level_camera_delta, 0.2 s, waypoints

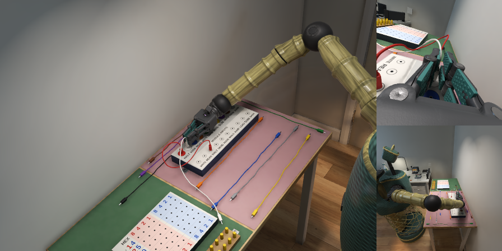R -101 1180 1310, -62 9 -78, -78 0 63, 10. Base. Camera 1270, -6 65 76, 100 9 0

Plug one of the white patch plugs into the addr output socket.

R500516501500500500490 B500500500
